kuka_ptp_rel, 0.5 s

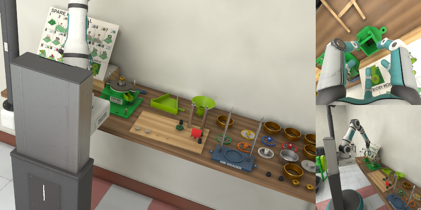R joints -27 24 112 -1 43 28, 497 224 138, 1 -1 -100, 100 -1 1, 75, tips 0 -46 147, 43 -14 147, 26 36 147, -27 37 147, -44 -14 147. Torso joints 703. Base. Camera -1106 -655 1119, 82 22 -53, 34 -93 13

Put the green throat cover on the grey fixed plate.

PTP_REL {A1 -0.67, A2 1.78, A3 -0.23, A4 -0.01, A5 -1.55, A6 0.69}
GRIP(75.8)
